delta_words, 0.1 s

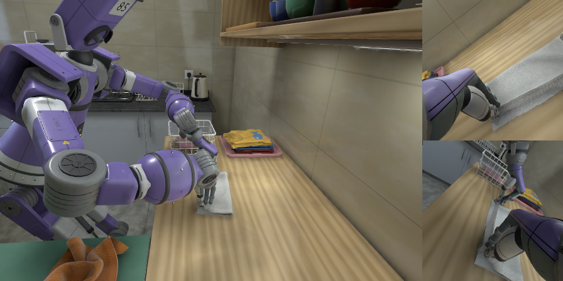R -11 492 666, 1 100 6, 12 -6 99, 0, tips 17 38 125, 22 53 126, 4 49 125, -13 47 122. L -3 490 873, -9 99 -6, -100 -9 0, 0, tips 15 -39 125, 22 -52 126, 1 -51 126, -13 -47 122. Base. Camera 528, 1 38 92, 100 -4 0

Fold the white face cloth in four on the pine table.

R left 1 down 4 near 1 tipaway 0t504543474i496470485m501487493r500500500 L down 4 tipaway 1 tipleft 1t507457475i496529485m504513493 B500500500
